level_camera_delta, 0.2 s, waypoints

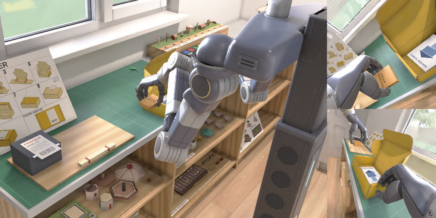R 185 741 1510, -31 87 -39, -91 -39 -14, 15, tips 15 32 124, 21 62 125, 4 62 125, -12 63 122, -27 65 109. L -3 696 1263, -6 100 4, 78 7 -62, 50, tips 15 -13 125, 21 -77 125, 4 -77 126, -12 -78 121, -28 -74 109. Base. Camera 1572, 3 50 86, 100 -6 0

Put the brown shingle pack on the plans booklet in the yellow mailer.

R500509500500500498498t500500500i499495499m500500499r500500500l500500500 L541501535502496501485t501486499i500507499m500505499r500502500l500500500 B500500500
